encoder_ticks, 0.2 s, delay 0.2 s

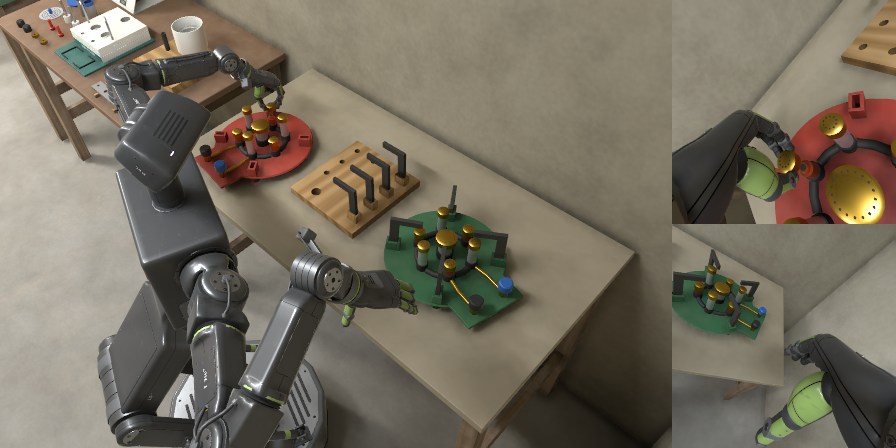R joints 62 107 -22 133 -76 83 -145, 297 -359 1154, 1 0 -100, 100 -1 1, 96, tips 15 -12 123, 21 106 124, 4 106 125, -13 107 122, -28 104 102. L joints 73 100 -83 93 94 -44 -4, 399 580 936, 0 1 -100, -100 -5 0, 22, tips 14 -27 124, 24 -64 125, 6 -65 125, -10 -42 56, -22 -42 51. Torso joints 407. Base. Camera 42 -886 2082, 23 61 -76, 91 -41 -6
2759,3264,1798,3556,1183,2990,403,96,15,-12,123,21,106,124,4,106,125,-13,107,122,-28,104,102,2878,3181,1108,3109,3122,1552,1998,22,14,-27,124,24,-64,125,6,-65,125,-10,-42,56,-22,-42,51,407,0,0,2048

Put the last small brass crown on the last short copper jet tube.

2759,3265,1797,3556,1183,2990,403,96,15,-12,123,21,106,124,4,106,125,-13,107,122,-28,104,102,2874,3186,1103,3120,3118,1562,2005,7,16,-49,117,22,-51,121,6,-56,122,-11,-43,56,-21,-42,51,407,0,0,2048
